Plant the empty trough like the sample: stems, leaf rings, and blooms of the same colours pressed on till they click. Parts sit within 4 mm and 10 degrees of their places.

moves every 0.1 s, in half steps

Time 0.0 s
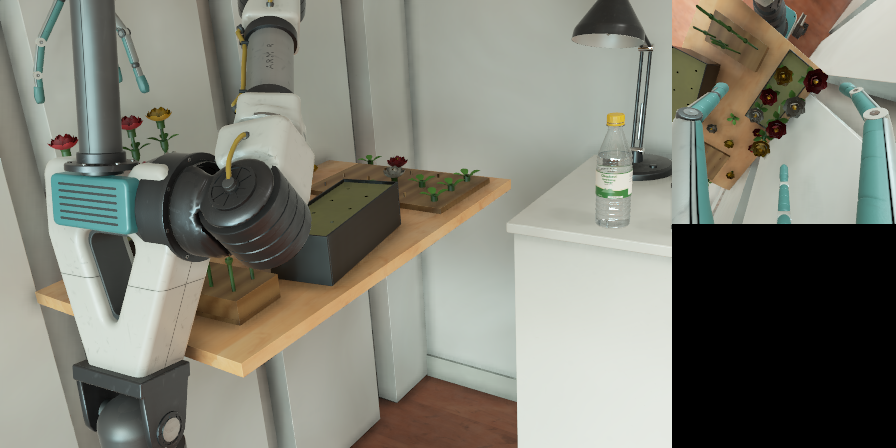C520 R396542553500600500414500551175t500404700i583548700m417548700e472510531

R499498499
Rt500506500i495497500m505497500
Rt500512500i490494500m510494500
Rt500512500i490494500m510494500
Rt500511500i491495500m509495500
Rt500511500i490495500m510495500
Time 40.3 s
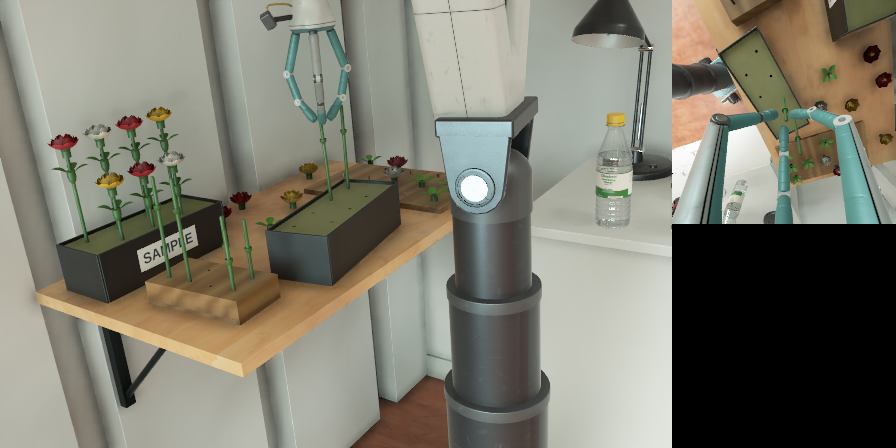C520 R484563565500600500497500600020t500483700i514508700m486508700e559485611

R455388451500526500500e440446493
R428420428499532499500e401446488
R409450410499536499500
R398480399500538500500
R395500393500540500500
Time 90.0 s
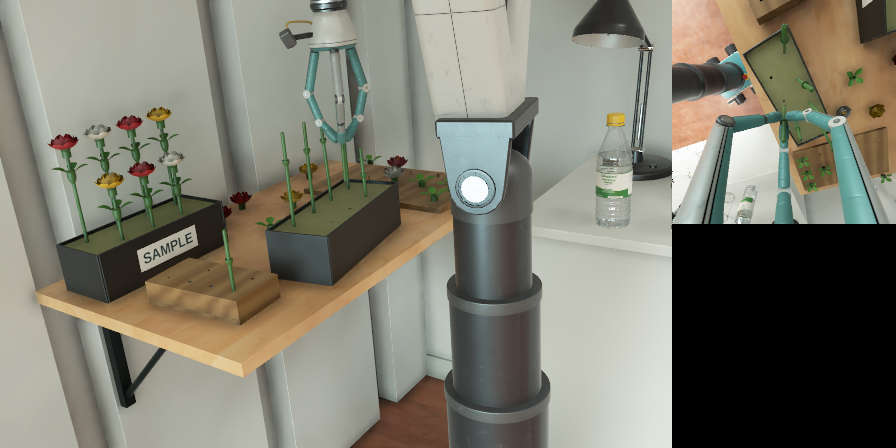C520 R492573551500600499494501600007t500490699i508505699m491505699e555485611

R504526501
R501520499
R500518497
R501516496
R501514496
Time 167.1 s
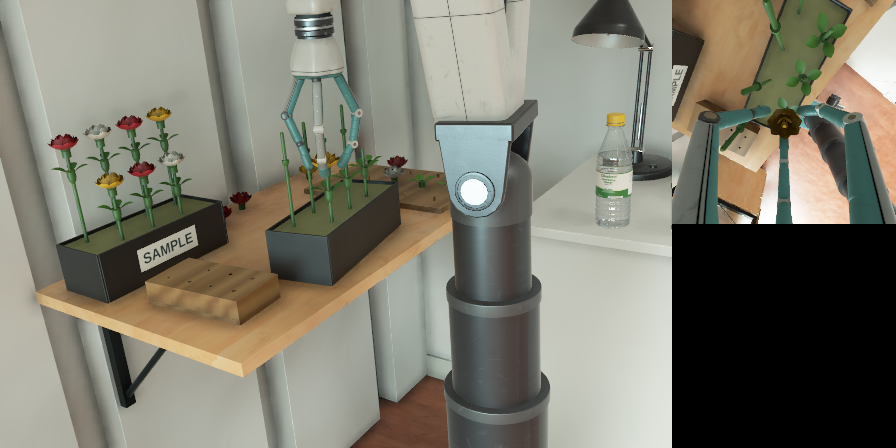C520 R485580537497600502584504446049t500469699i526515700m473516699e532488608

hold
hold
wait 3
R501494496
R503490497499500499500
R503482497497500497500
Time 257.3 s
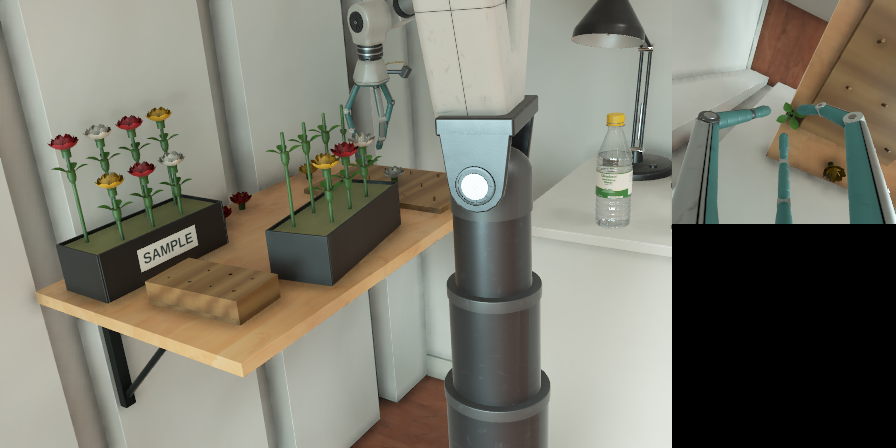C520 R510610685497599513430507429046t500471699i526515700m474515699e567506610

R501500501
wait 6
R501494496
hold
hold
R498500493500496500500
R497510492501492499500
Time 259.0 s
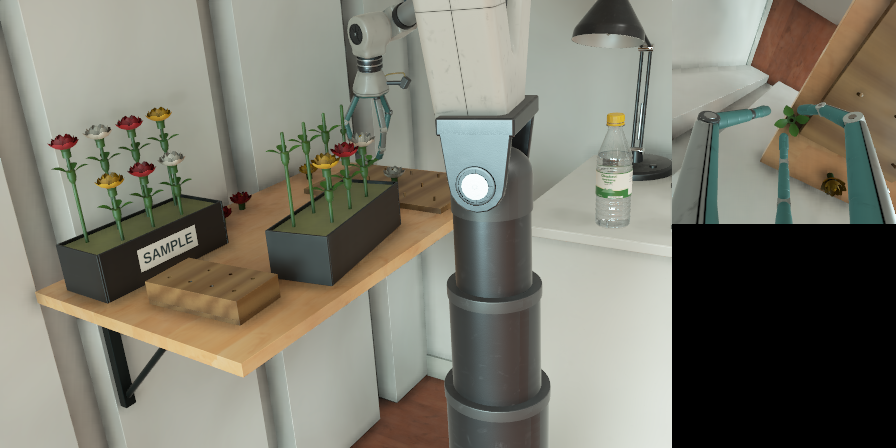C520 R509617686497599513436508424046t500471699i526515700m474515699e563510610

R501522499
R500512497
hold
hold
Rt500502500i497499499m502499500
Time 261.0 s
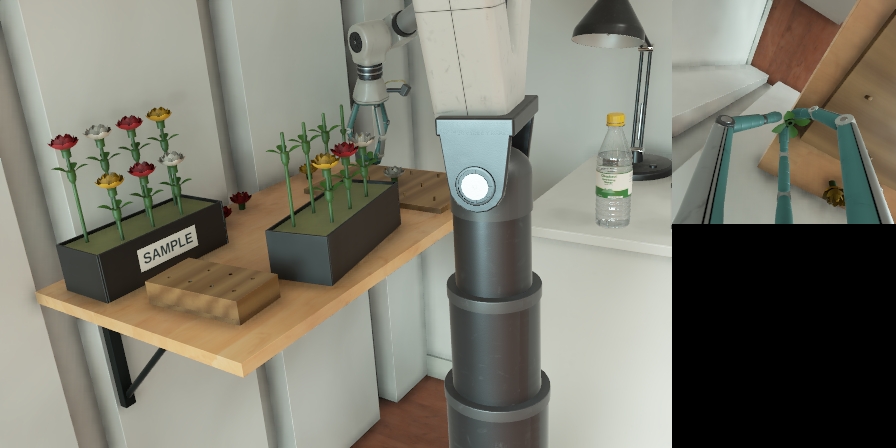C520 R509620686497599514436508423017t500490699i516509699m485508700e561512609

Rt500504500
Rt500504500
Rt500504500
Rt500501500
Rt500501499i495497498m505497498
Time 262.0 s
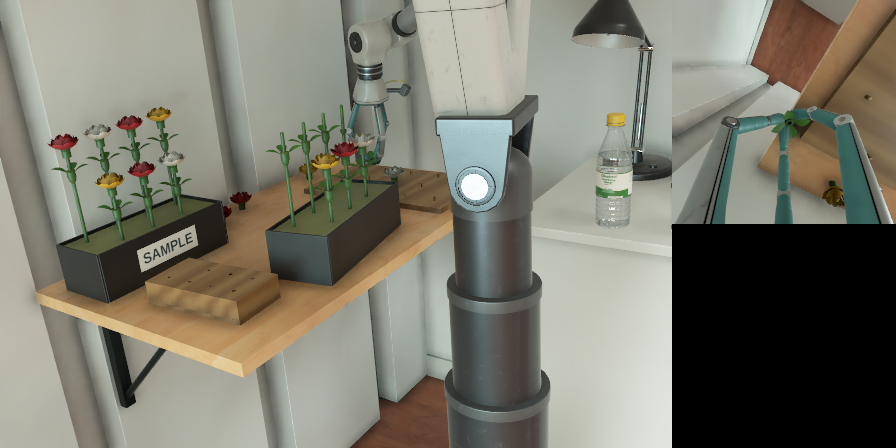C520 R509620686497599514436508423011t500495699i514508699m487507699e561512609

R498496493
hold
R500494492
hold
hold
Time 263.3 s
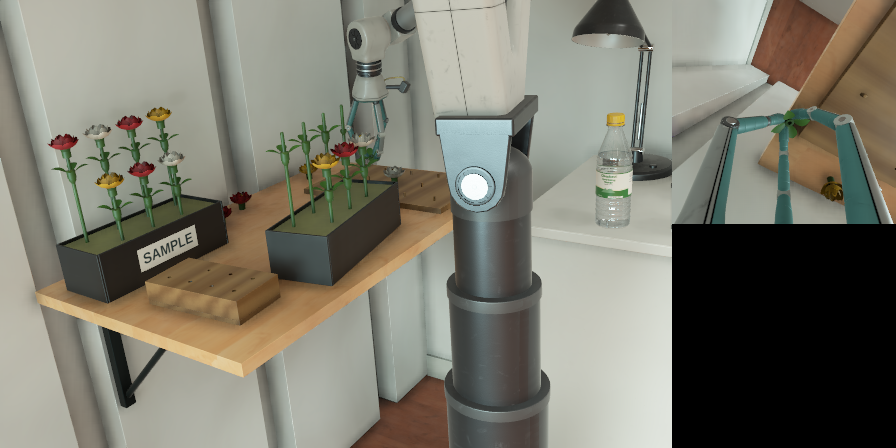C520 R508617686497599514436508423011t500495699i514508699m487507699e563510610

R493426455494496503500
R489420428492494506500
R485416400489492506500
R483416384487490507500
R483418376486490509500
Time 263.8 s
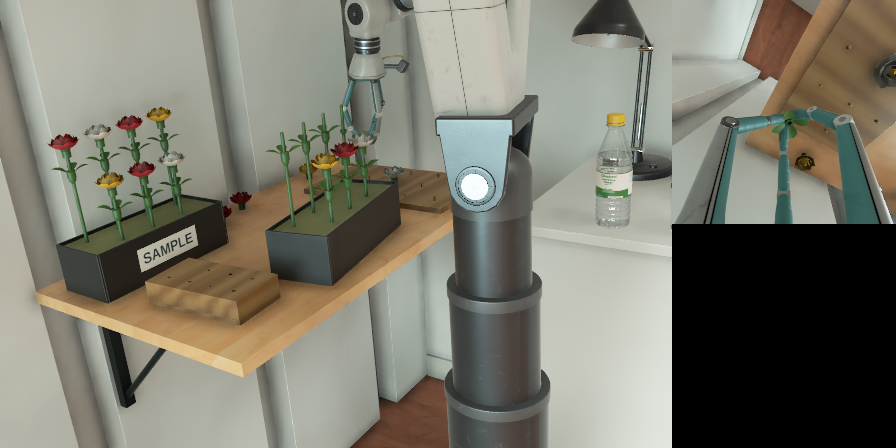C520 R506603673493599509439502421011t500495699i514508699m487507699e575502609

R482422372485488507500
R480424370485490507500
R480426367485490507500
R482428366485490510500
R482428366485490510500
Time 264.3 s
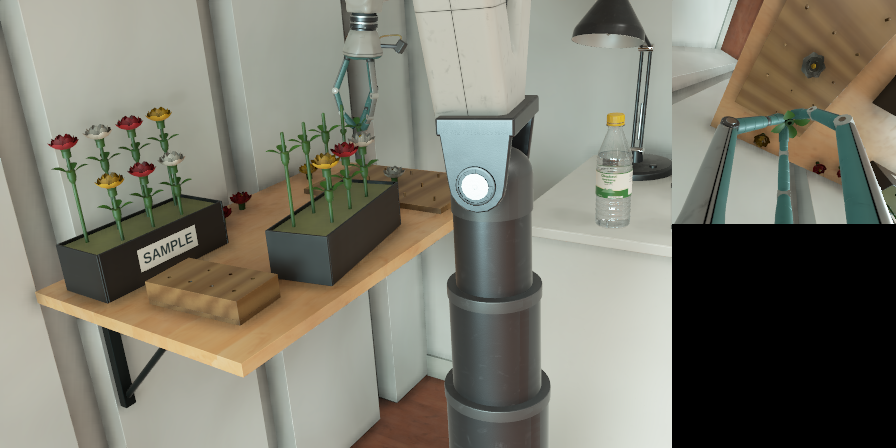C520 R501589648487599499445492417011t500495699i514508699m487507699e588496606

R482430366485488510500
R480430367486488509500
R479432366486488509500
R479432366486490509500
R480434365486490512500
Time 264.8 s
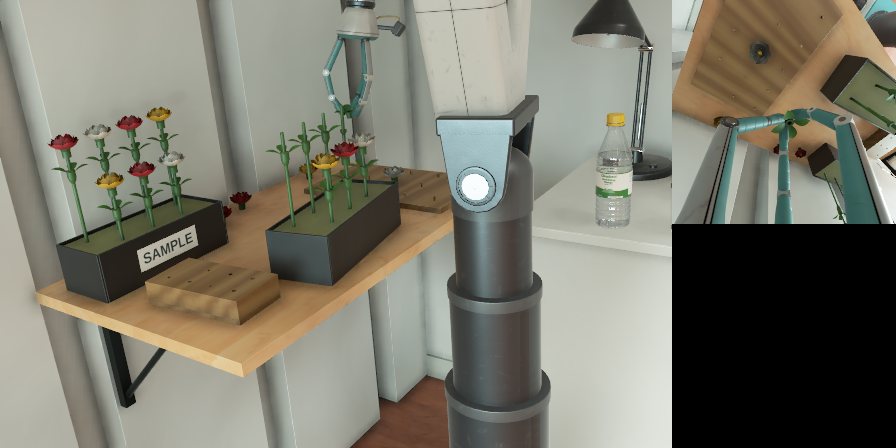C520 R497576622481598490452481414011t500495699i514508699m487507699e595492603

R480434365486490512500
R480434365486490512500
R480436365486490512500e517500494
R480438373487490510500i497497499m503498499e511502494
R485446383489492509500e508504497
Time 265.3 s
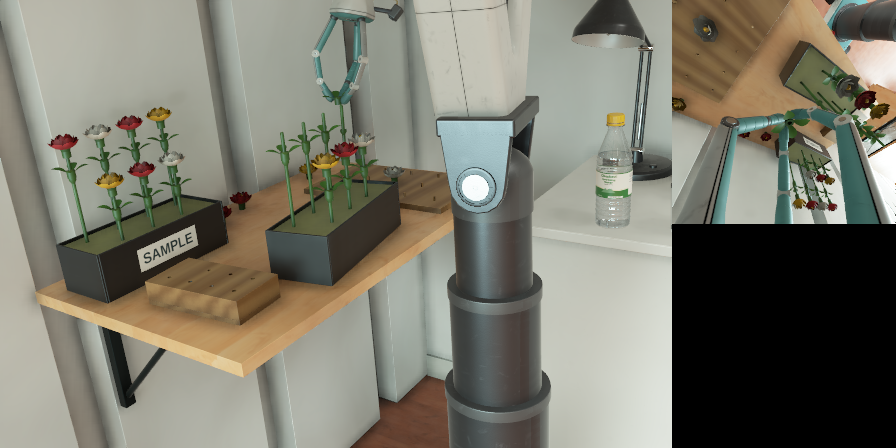C520 R492564596474595480459471413011t500495699i514507699m487507699e599491601

R487456407490492507500
R492468431
R495480459494496503500
hold
hold
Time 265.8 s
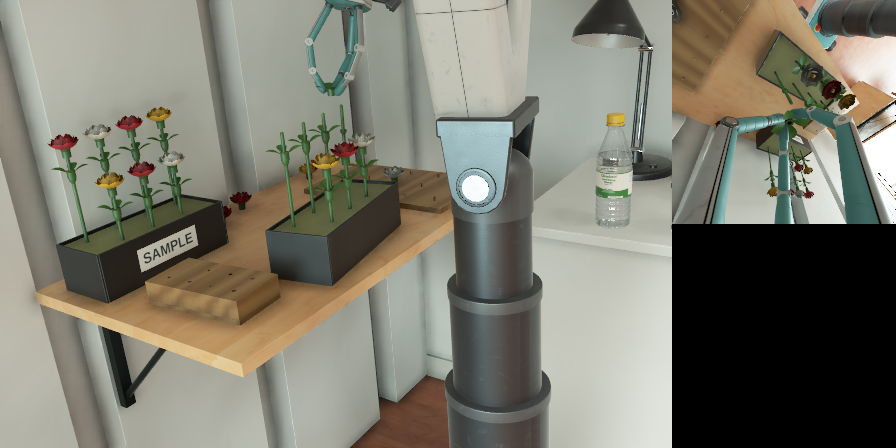C520 R490558583472593475463466413011t500495699i514507699m487507699e599491601

hold
R501498496
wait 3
R500498497
R500500497
hold
hold
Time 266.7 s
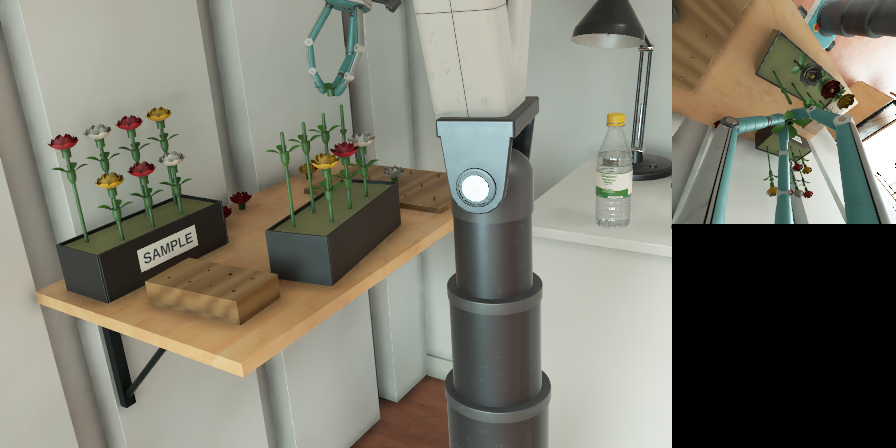C520 R490558583472593475464465414011t500495699i514507699m487507699e599491601

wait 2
R506498494
R511500491501502501500i496499499
R517504488
R521508487503502500500
R521510487
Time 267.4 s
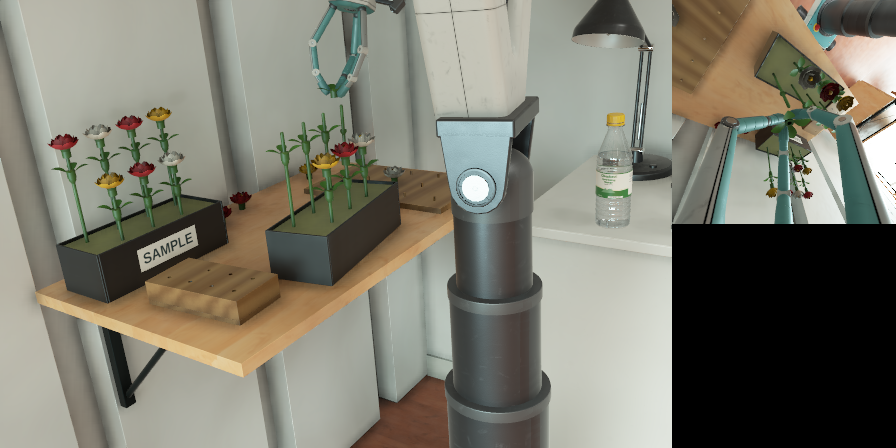C520 R492559582471593476463466414011t500495699i514507699m487507699e601491600

R517510488501502499500
R511512491
R506514494
R501514496
R501512496
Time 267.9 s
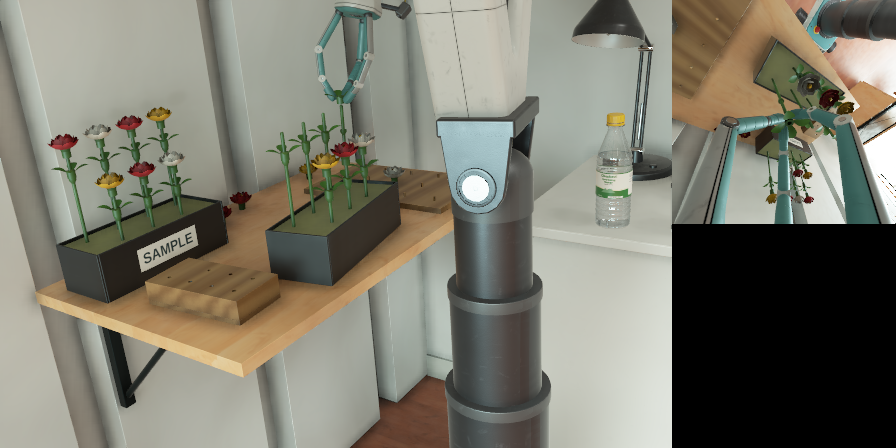C520 R494562581472593476462466414011t500495699i514507699m487507699e603491599

R501508496
hold
hold
hold
R500504497
R499510499
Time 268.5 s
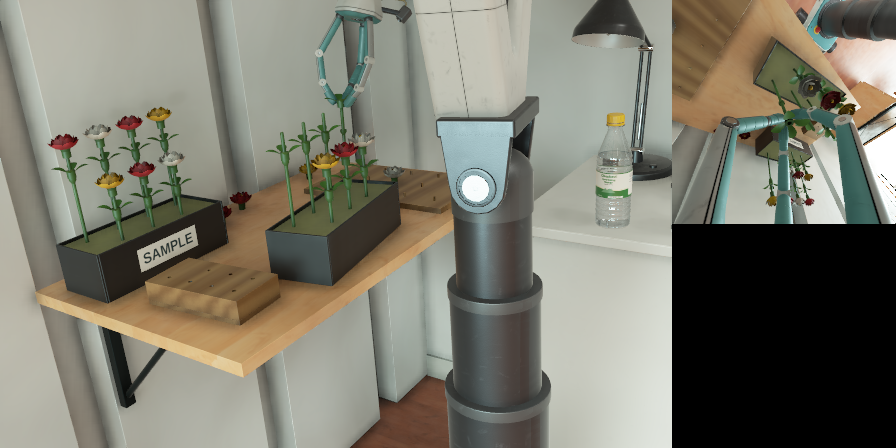C520 R494563581472593476462466414011t500495699i514507699m487507699e603491599

R499522499501498501500
R497532500
R497540500501496501500
R497542500
R499536499
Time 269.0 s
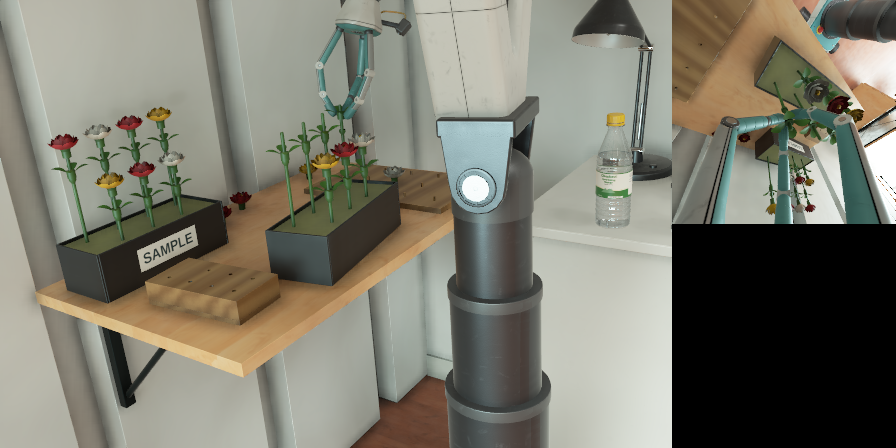C520 R493569581472593476464467413011t500495699i514507699m487507699e602491600

R500528497500498500500i498498499m502499499
Rt500501500i499499500m501500500
Rt500499500i501500500m499500500
Rt500498500i501501500m499501500
Rt500498500i502501500m498501500
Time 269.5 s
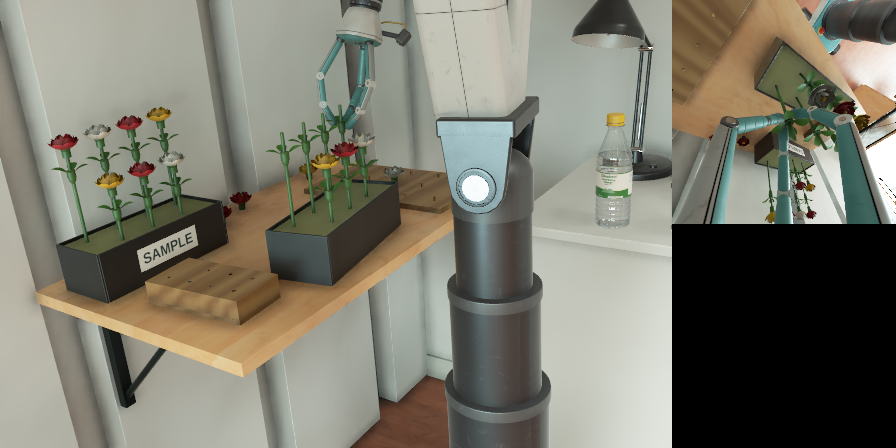C520 R493573581472593476464466413013t500494699i515508699m486507699e601491600

Rt500497500i502502500m498501500
Rt500493500i505503500m495503500
Rt500484500i509506500m490506500
Rt500480500i513508500m487508500
Ri509506500m491506500
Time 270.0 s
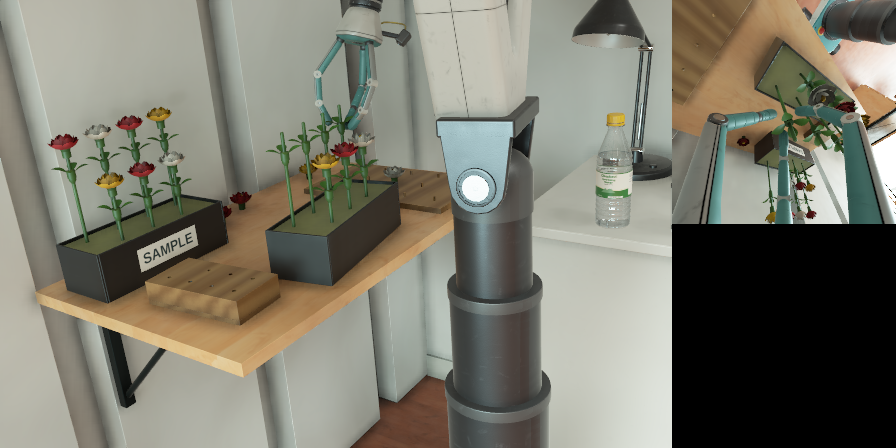C520 R493573581472593476464467413040t500477699i525514700m476513700e601491600

Ri503502500m497502500
Ri498499500m502499500
Ri496498500
R500498497503500497500
R500498497506500494500
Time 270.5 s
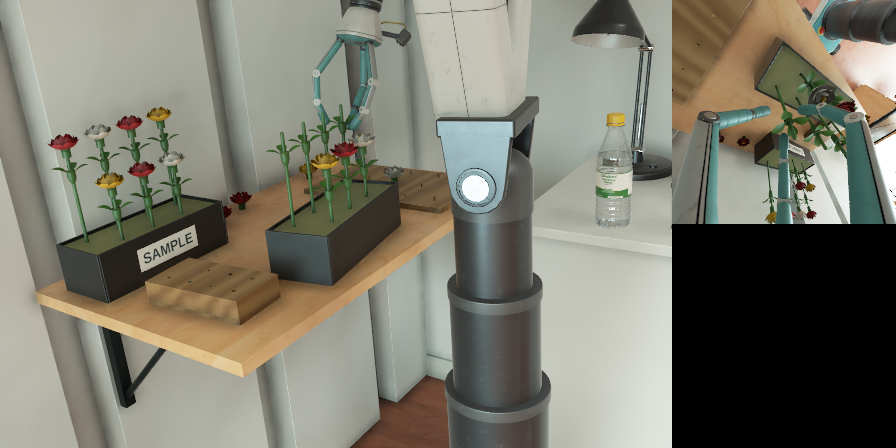C520 R493573581472593476464467413046t500471699i526515700m474515700e601491600

R498496496511500488500
R498496496517500483500
R497494494522500474500
R497494494528500468500
R494492494529500467500
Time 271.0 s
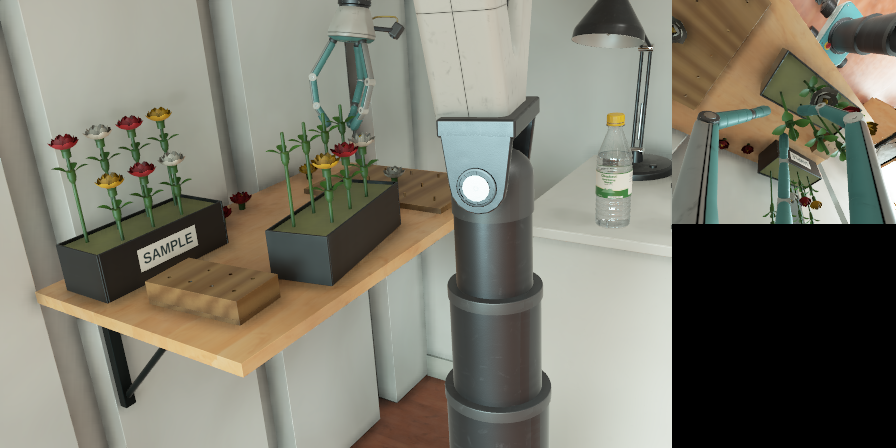C520 R494573582484598486461481410046t500471699i525515699m474514700e592494604

R496494496526500470500e416512530
R497494497522500477500
R500494497515500484500
hold
R500494497
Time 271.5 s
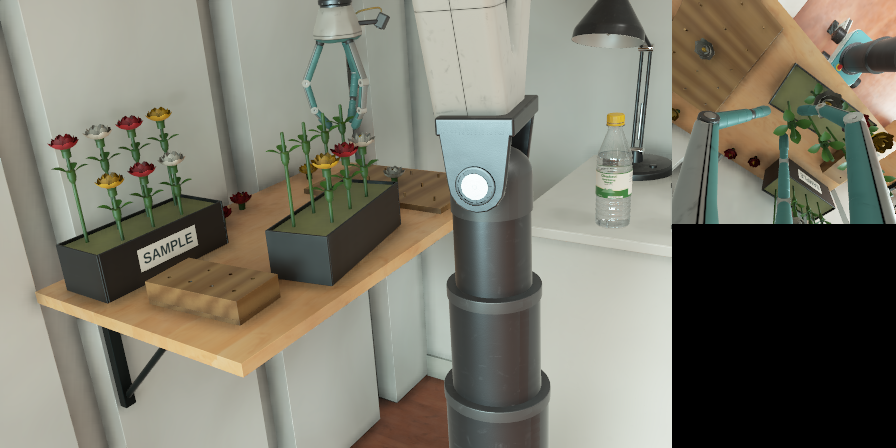C520 R494573583499600499460499409046t500471699i525515699m474514700e579495608

R500492497
R500492497
hold
R501494496
hold
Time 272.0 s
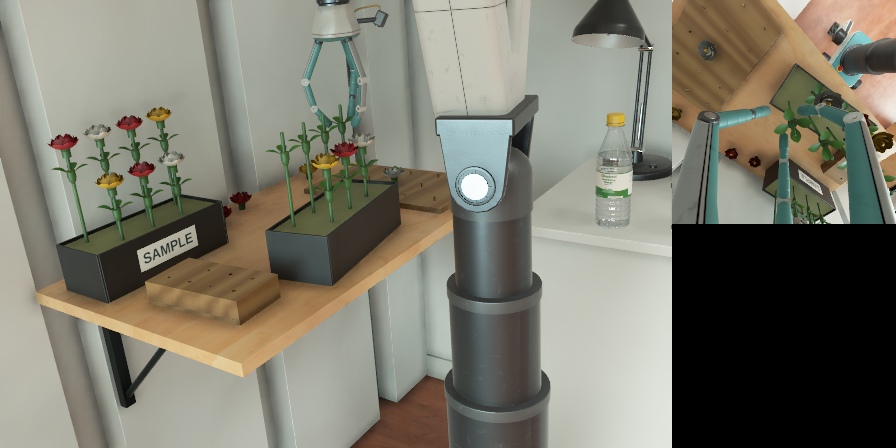C520 R494572583499600500460500408046t500471699i525515699m474514700e579495609

hold
hold
R500498497501494499500
R499498499501486499500
R499498499501480499500
R497494497500480500500
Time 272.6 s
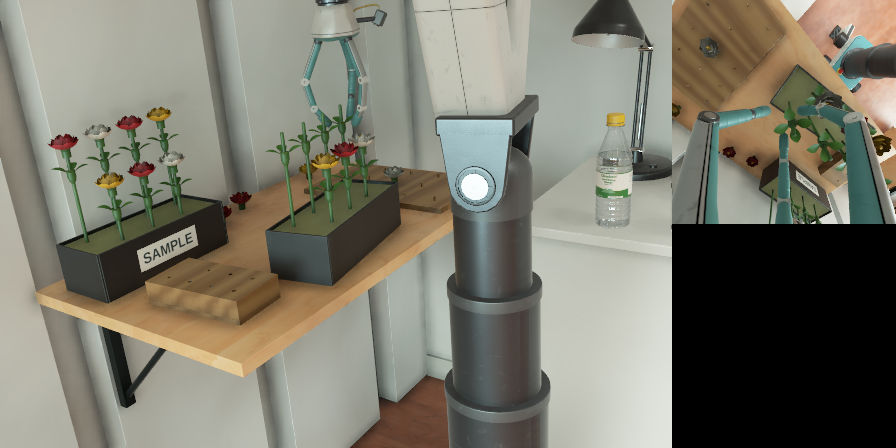C520 R494572583500600500465500406046t500471699i525515699m474514700e578496609

R500484497500484500500
R500470497
R497448497
R493430499499498501500t500497500i503502500m497502500
R473426505500498503500t500494500i505503500m495503500
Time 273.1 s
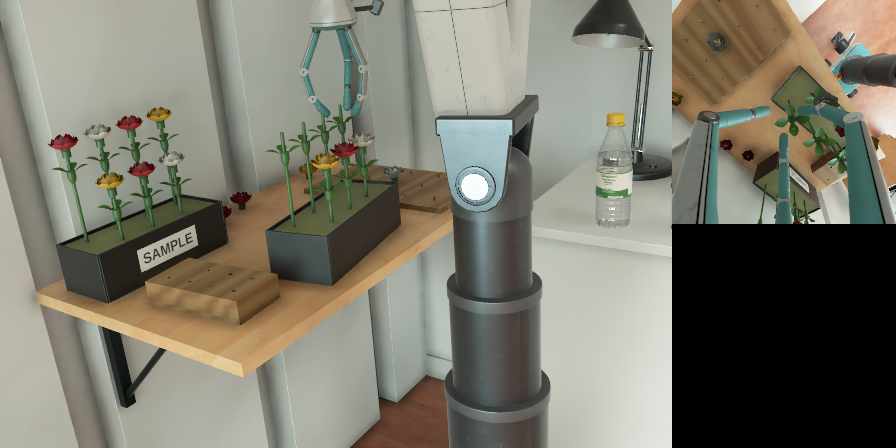C520 R493566583500600500471500404047t500470699i526515700m474515700e578495609

R449434512499496504500
R418466521499494504500e438496513
R393500530499494504500
R380534535500494506500
R378558538500494508500
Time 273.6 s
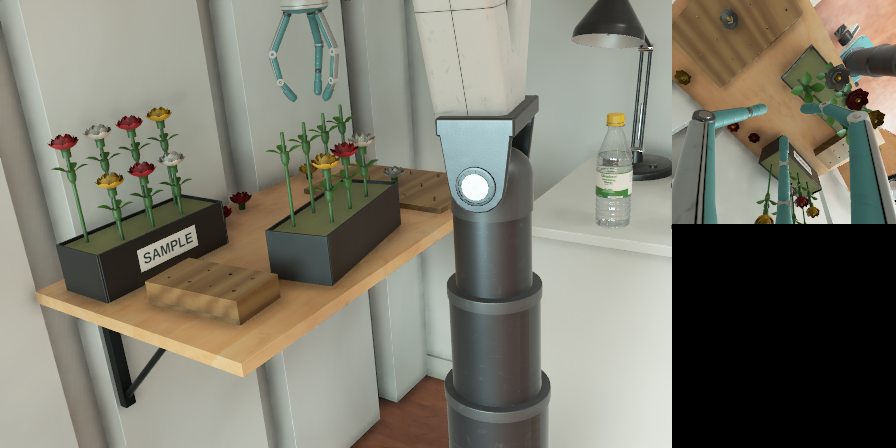C520 R478560588497600499474498403057t500465699i530518700m470517700e565494611

R382574536500494508500
R385584536500494508500
R388590533500494508500
R390596533500494508500
R393600530500494508500e421540487
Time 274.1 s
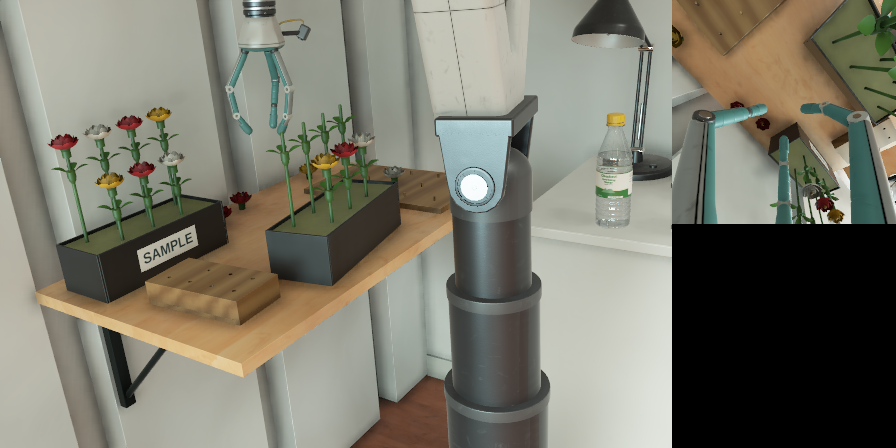C520 R455576595493600498479496402057t500465699i530518699m470517700e548501611

R399602530500494508500e423540485
R400604529502494510500
R406608529502494510500
R416608524502494510500
R430604521500496508500
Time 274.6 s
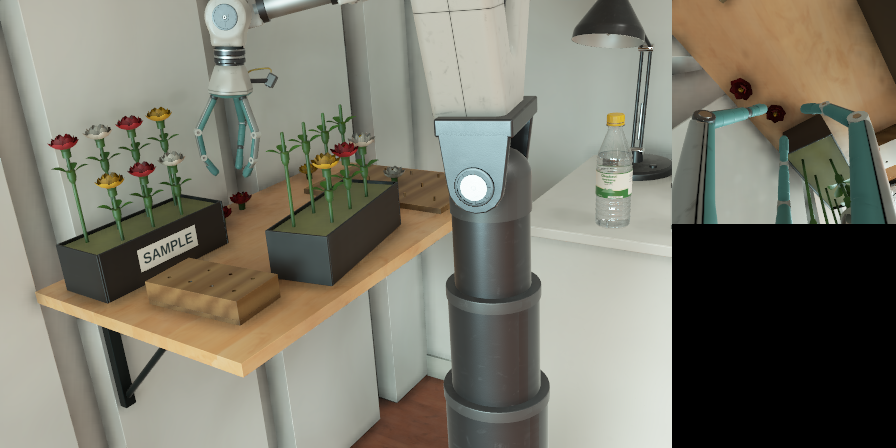C520 R435597602488599497483495402057t500465699i530518700m470517700e531510607

R451584514
R469562509500498506500
R484536502
hold
hold
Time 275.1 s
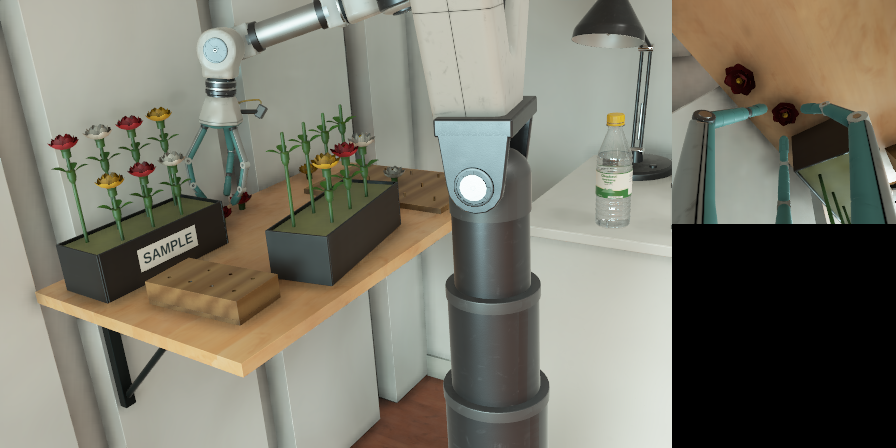C520 R428610604486599496485494401057t500465699i530518699m470517700e525516604

hold
hold
R500504494
R497514492
R494528492
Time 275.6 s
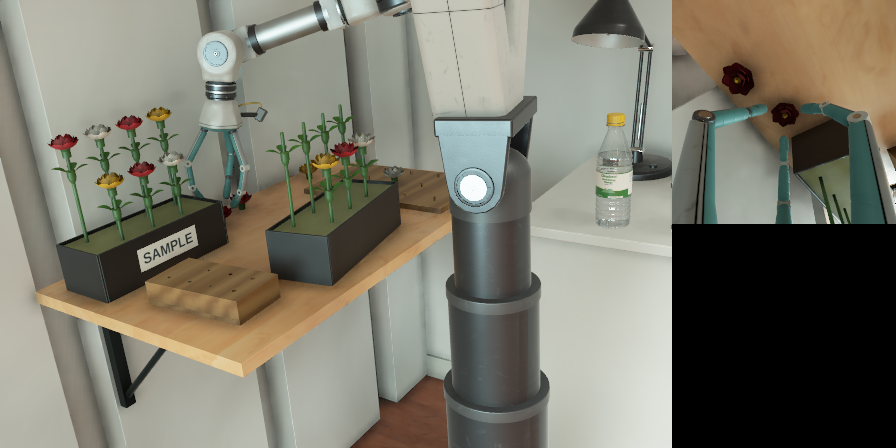C520 R428611604485599496485494401057t500465699i530518700m470517700e525516604

R493538490501500501500
R493538493
R494532494t500502500i498499500m503499500
R498524496t500508500i493496500m507496500
R498518496t500511500i490494500m510494500
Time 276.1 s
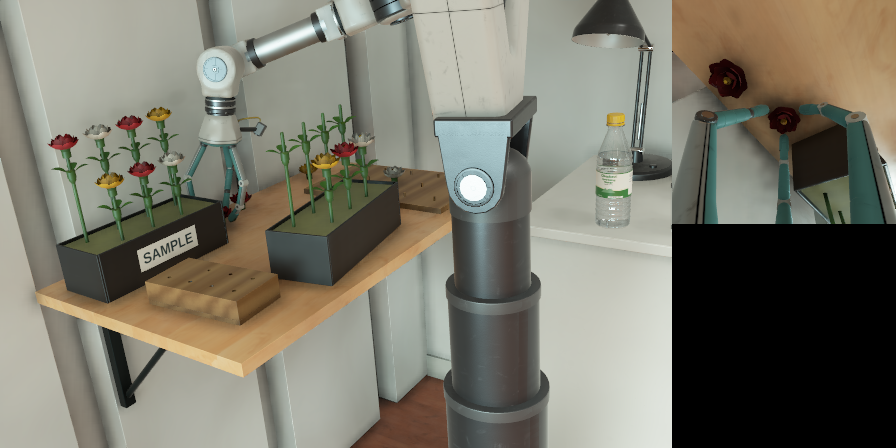C520 R426618603485599496485494401047t500470699i526515700m474515700e523520602

R498514496t500501500i498499499m502499499
R498512496t500501500i498499499m502499499
Rt500503500i498499500m502499500
Rt500503500i497498500m503498500
hold
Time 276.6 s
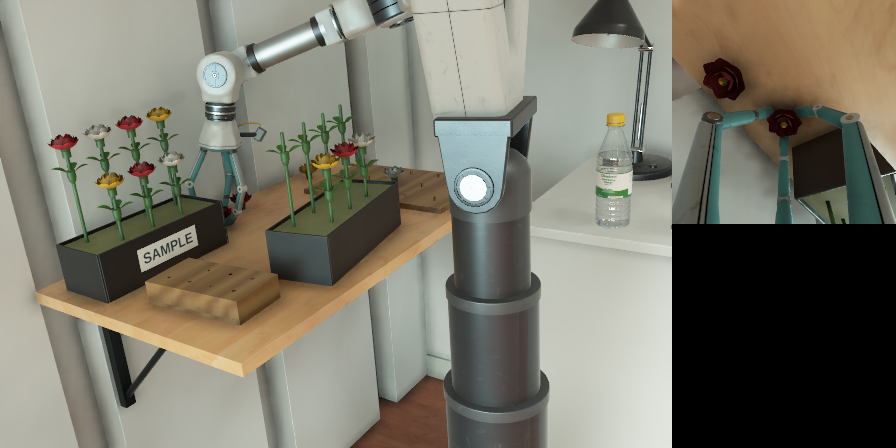C520 R426621603485599497485494401035t500476699i520512699m480512699e522521601

Rt500501500i499500500m501500500
Rt500501500i499500500m501500500
hold
Rt500501501
Rt500501500i500499500m501499500
Ri499499500
R501486499i500500501m500500501
R501470499
R501442499
R500416497
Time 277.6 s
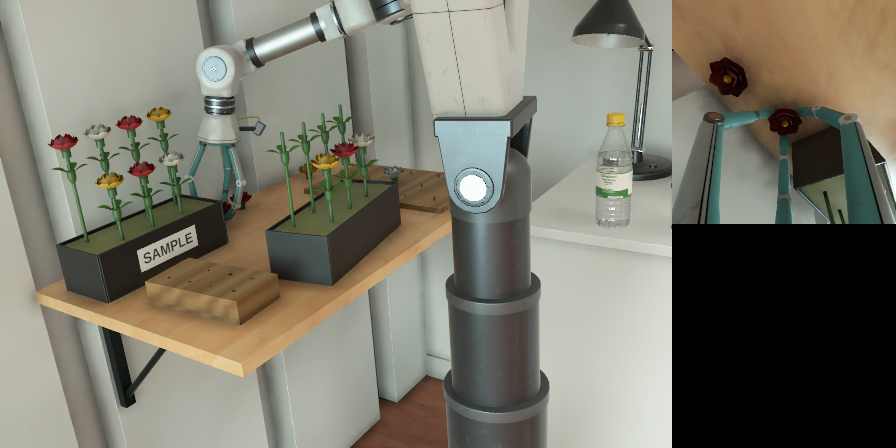C520 R426616603485599497485494401034t500477699i520512700m480512700e523520602

R500386497
R501364496
R501348496
R503344497e512432517
R503342497
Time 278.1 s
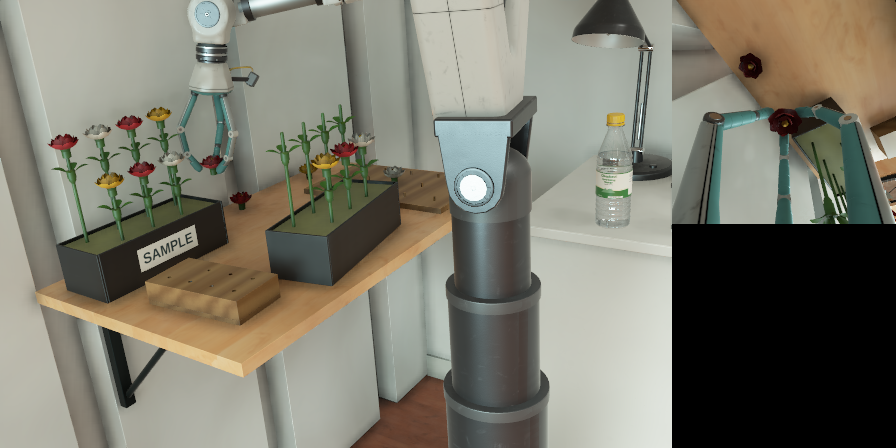C520 R426590603484599497485494401034t500477699i520512700m480512700e526509605

R501342499
R501344496
R503348494499498499500
R511358480501486499500
R520370461503472497500
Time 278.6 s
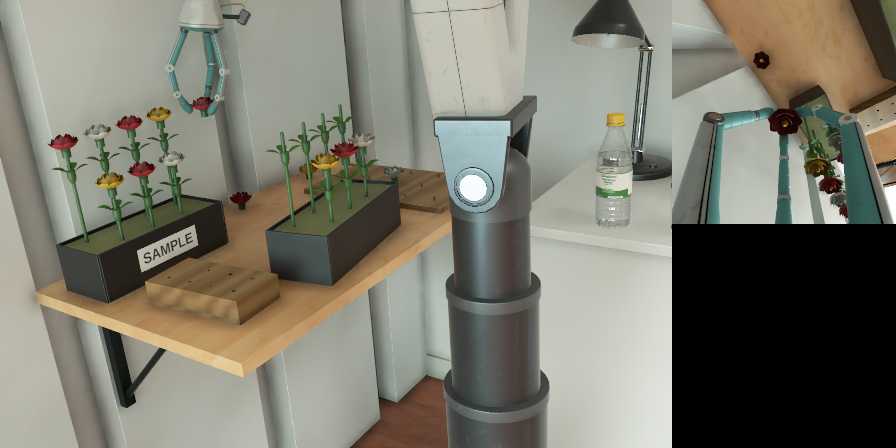C520 R426561602485599496488494401034t500477699i520512700m480512700e526497607

R535386437504460496500
R548396416504452496500
R557410400504450496500
R564420390504448496500
R567432384504448496500
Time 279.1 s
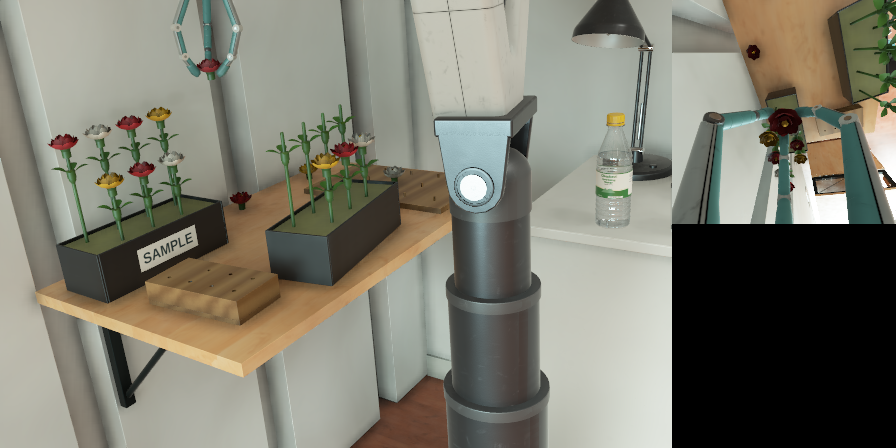C520 R436543585488599495519498402034t500477699i520512700m480512700e529490608

R568438380504446496500
R571448377504446496500
R574456374503446494500e503480500
R575466373501446496500
R574476371501448496500
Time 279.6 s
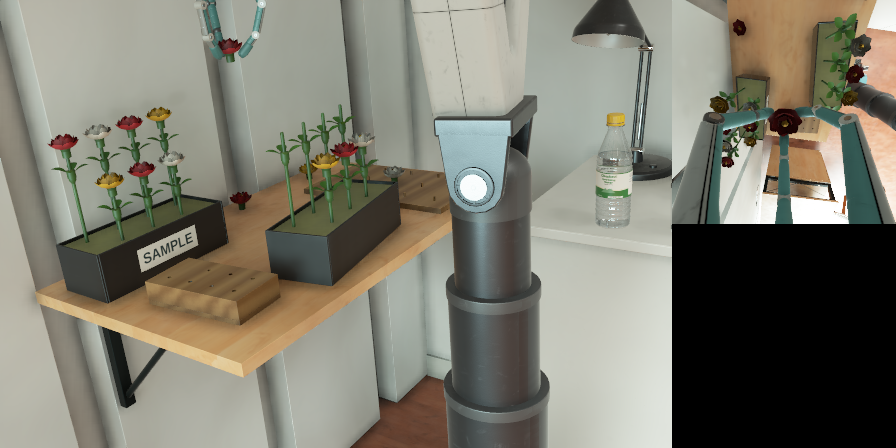C520 R450534562492600495553499415034t500477699i520512700m480512700e529486608

R574492371501448496500
R574508371501448496500
R571534377501446496500
R566558388498446496500
R552584411498448496500
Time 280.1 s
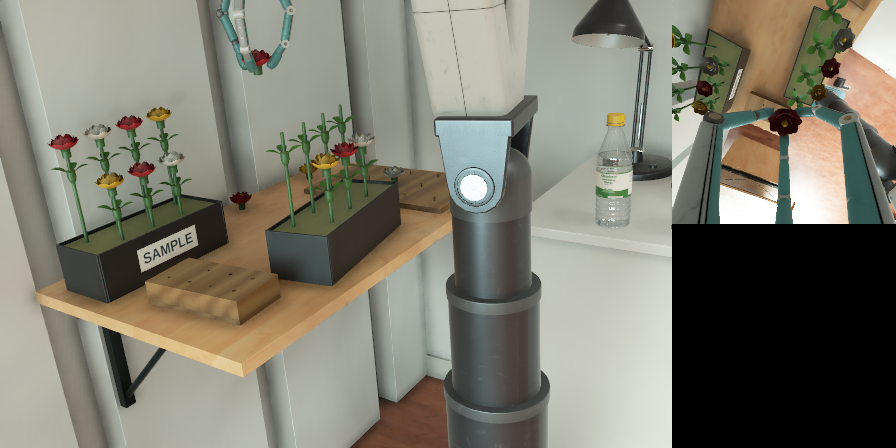C520 R463539538497600494579499439034t500477699i520512700m480512700e524487606

R537596436498454496500
R523588461499464499500
R512568479499474499500
R507540490499484499500
Re509508503
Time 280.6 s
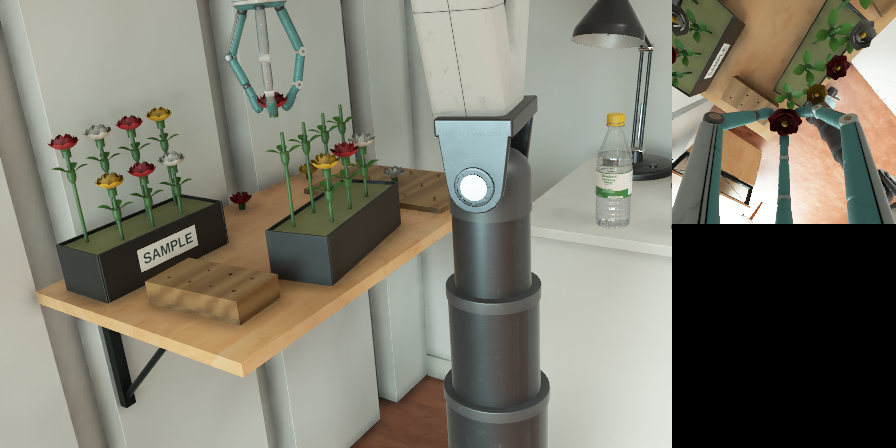C520 R467553532500600493590497457034t500477699i520512700m480512700e521495605

hold
R501500496
hold
hold
R503502500497500500500
R506506506496500499500
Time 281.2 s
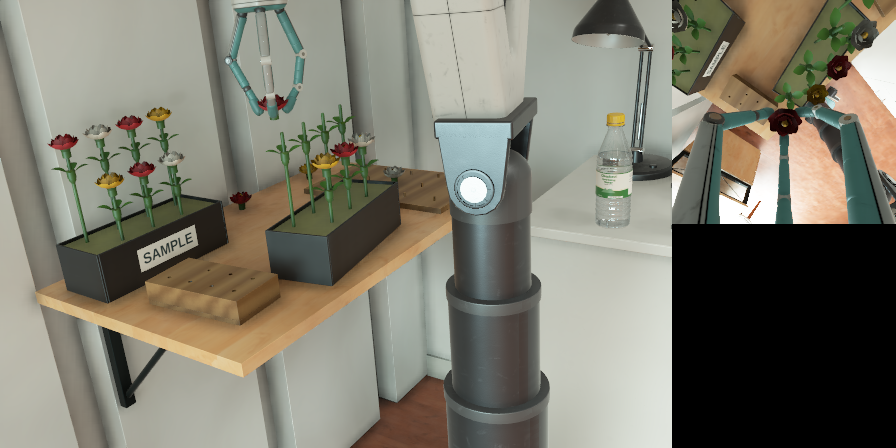C520 R467554532500600492590497457034t500477699i520512700m480512700e522495605

R509514514491500497500
R510518518489500497500
R507522515489500497500
R507522510490500499500
R504520504493500499500
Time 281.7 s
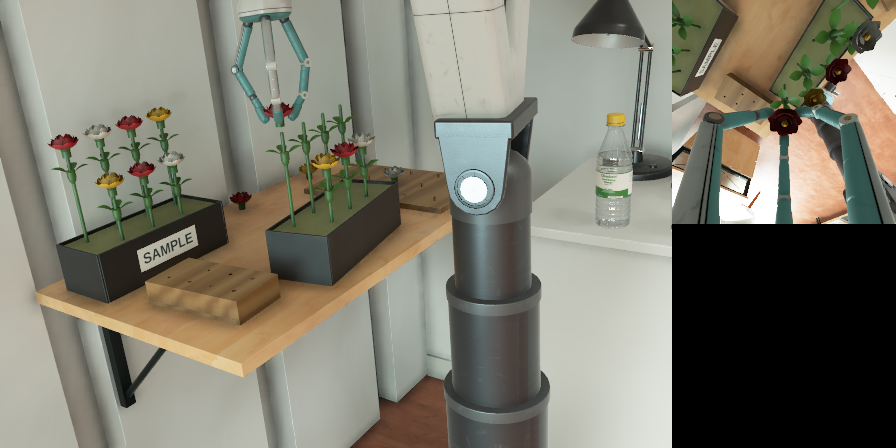C520 R469558535501599485590492458034t500477699i520512700m480512700e528498608

R503518500
R501516499
R500514497
hold
R501504496
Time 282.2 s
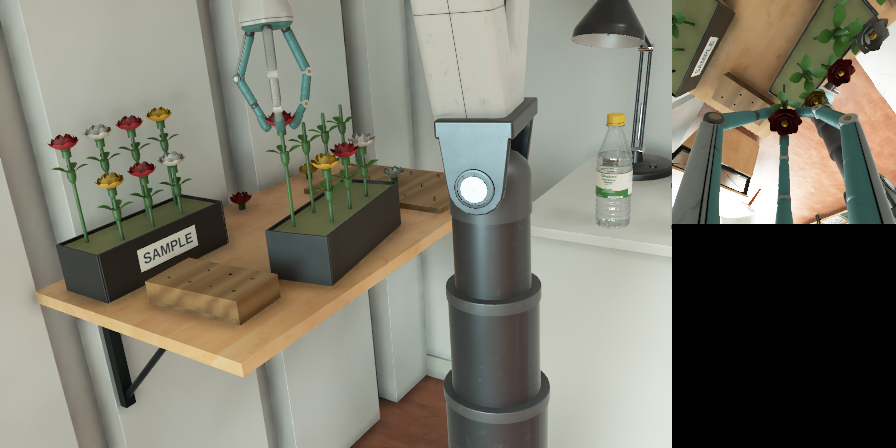C520 R469561535502599484590491458034t500477699i520512700m480512700e530500608

hold
hold
hold
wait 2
R501500496
R503504497
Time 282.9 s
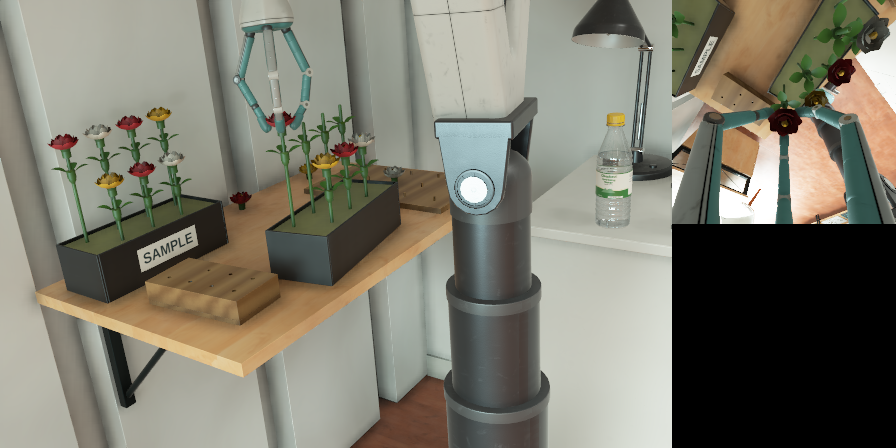C520 R469561535502599484590491458034t500477699i520512700m480512700e530500608

R503506497501500499500
R503508497t500497501i502501500m497501500
Rt500492501i507504500m492504500
Rt500491500i508505499m491505499
Ri506503500
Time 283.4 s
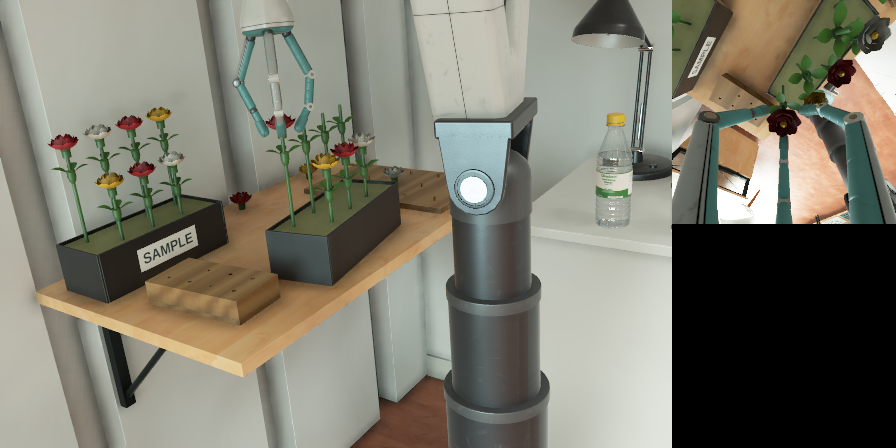C520 R469563535502599484590491458051t500468700i527516699m472516699e530501608

R500498497
Rt500499500
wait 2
R501498496501500501500
R501494496507500501500
R503488494514500503500
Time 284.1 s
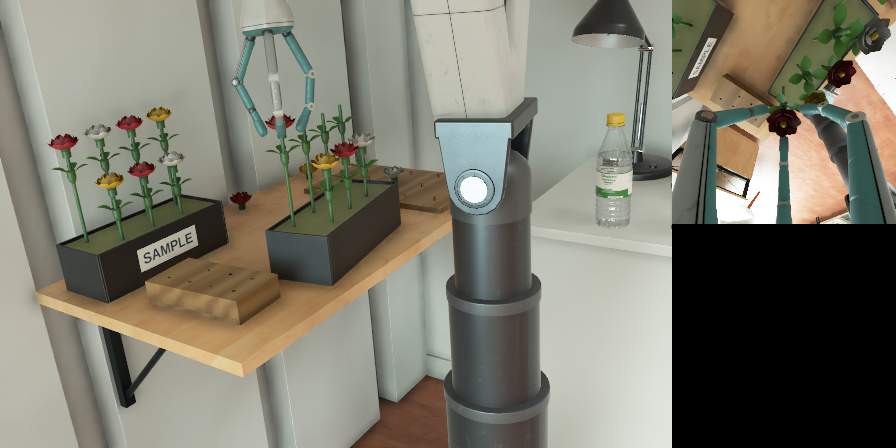C520 R469562535502599486590492458054t500467699i529516700m471517699e530500608

R503482494524500504500
R503478494528500505500
R503468494524500504500
R501462496t500503500i497498500m502499501
R503462497t500508500i492496500m507496501
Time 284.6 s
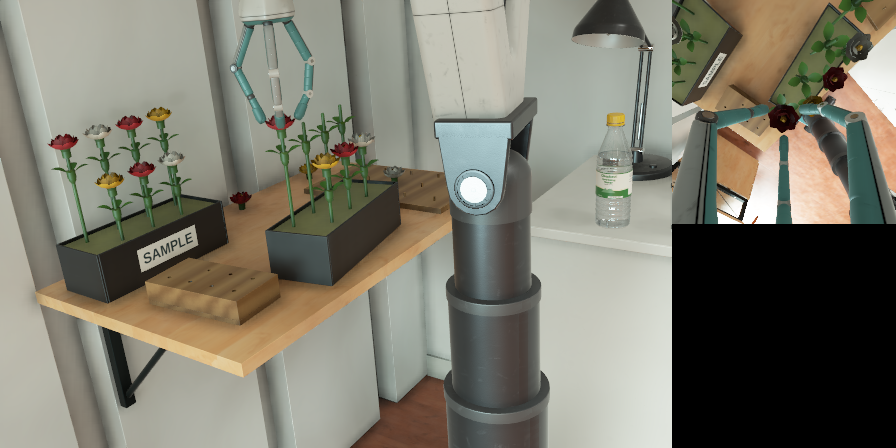C520 R469557536500600500590500457051t500469699i527515700m472516700e522496606

R503468497t500512500i489494500m510494500
R503478497t500512500i489494500m511494500
Rt500505500i495497500m505497500
Rt500504500i497498500m504498500
Ri497498499m502499499
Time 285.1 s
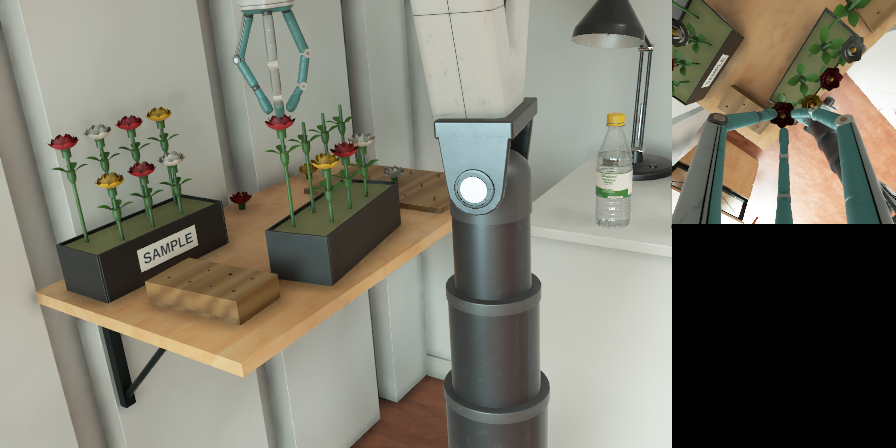C520 R469554536500600500590500457025t500482699i516509700m483510700e522494605

hold
Ri500500499m502499500
Ri501501500
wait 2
R500502497
R497506497
R499512499e513502504
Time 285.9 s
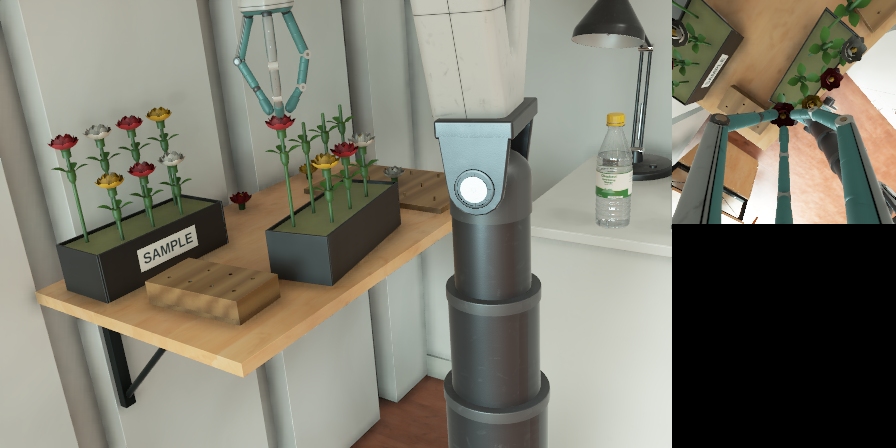C520 R469555536500600500590500457021t500483699i515509699m485509699e522494605

R500516497e511504505
R500520497e514506505
R503524497500500500500m499501501
R501528499
R503530500m498501502
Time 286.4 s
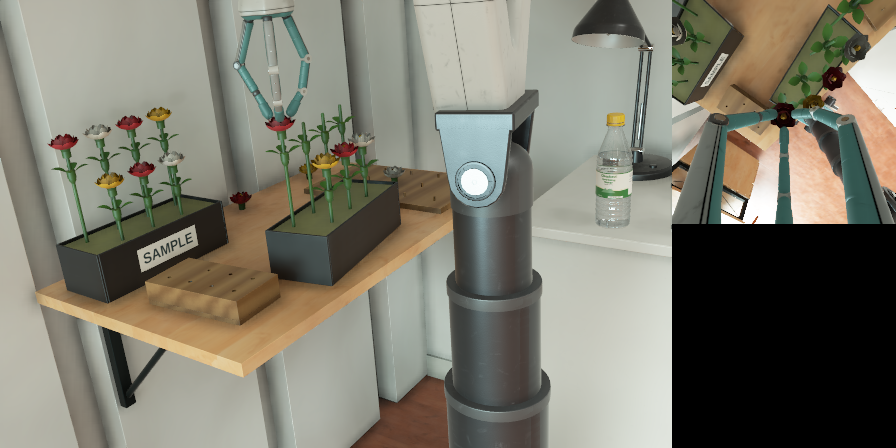C520 R469556535499600500590500457026t500482699i517511699m483510699e522494606

R503526500t500502500m501499500
hold
R503514500
R503506497
R503496497
R503486497t500503499i497498499m505496499
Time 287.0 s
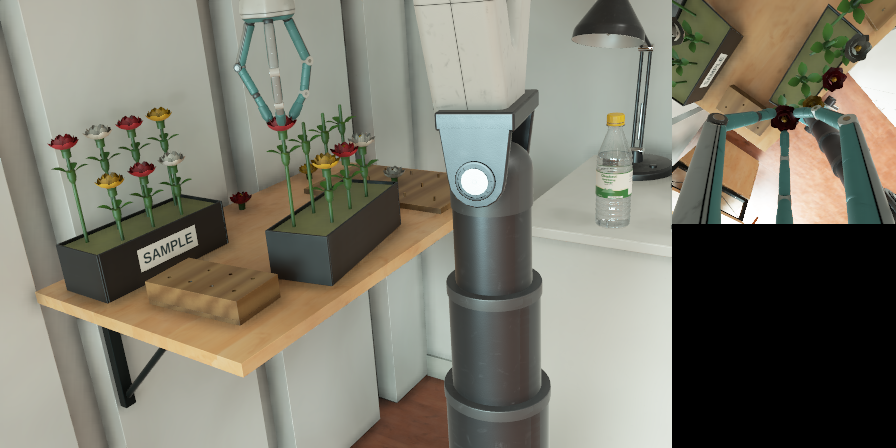C520 R469557536499600500590500457033t500480700i519512700m478514700e523495606

R503480497t500501500i499499500m502499500
R501478496t500499500i501501500m499500500
R501482496t500497500m497502500
Rt500492500i506503500m494503500
Rt500488500i509505500m491505499
